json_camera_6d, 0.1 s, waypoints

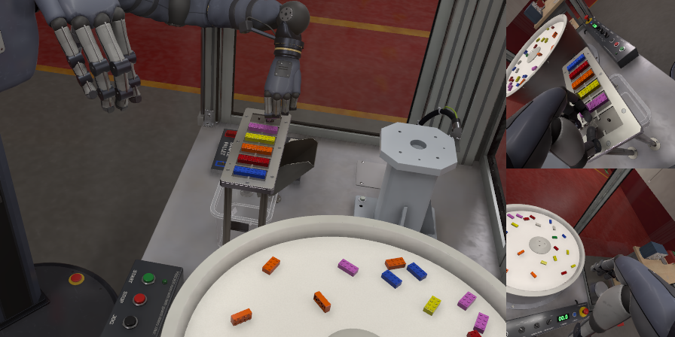R -172 -108 666, -6 78 62, 68 49 -55, 96, tips 15 -12 123, 21 106 124, 4 106 125, -13 107 122, -28 104 102. L 43 -116 1335, -6 77 64, 18 -62 77, 2, tips 18 -35 106, 18 -60 110, 7 -44 68, -10 -41 61, -21 -40 55. Base. Camera 1721, 6 -78 -62
{"right": {"position": [-0.172, -0.108, 0.666], "rotation": [0.733, -0.391, 0.557, 0.678, 0.488, -0.550], "gripper": 0.096, "thumb": [0.015, -0.012, 0.123], "index": [0.021, 0.106, 0.124], "middle": [0.004, 0.106, 0.125], "ring": [-0.013, 0.107, 0.122], "little": [-0.028, 0.104, 0.102]}, "left": {"position": [0.043, -0.116, 1.335], "rotation": [-0.982, -0.157, 0.103, 0.179, -0.618, 0.765], "gripper": 0.002, "thumb": [0.018, -0.035, 0.106], "index": [0.018, -0.060, 0.110], "middle": [0.007, -0.044, 0.068], "ring": [-0.010, -0.041, 0.061], "little": [-0.021, -0.040, 0.055]}, "base": [0.000, 0.000, 0.000]}

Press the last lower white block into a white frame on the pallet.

{"right": {"position": [-0.172, -0.109, 0.665], "rotation": [0.733, -0.391, 0.556, 0.678, 0.488, -0.550], "gripper": 0.096, "thumb": [0.015, -0.012, 0.123], "index": [0.021, 0.106, 0.124], "middle": [0.004, 0.106, 0.125], "ring": [-0.013, 0.107, 0.122], "little": [-0.028, 0.104, 0.102]}, "left": {"position": [0.041, -0.124, 1.336], "rotation": [-0.982, -0.157, 0.104, 0.180, -0.618, 0.765], "gripper": 0.000, "thumb": [0.019, -0.046, 0.101], "index": [0.021, -0.047, 0.101], "middle": [0.007, -0.044, 0.065], "ring": [-0.011, -0.042, 0.059], "little": [-0.021, -0.041, 0.053]}, "base": [0.000, 0.000, 0.001]}
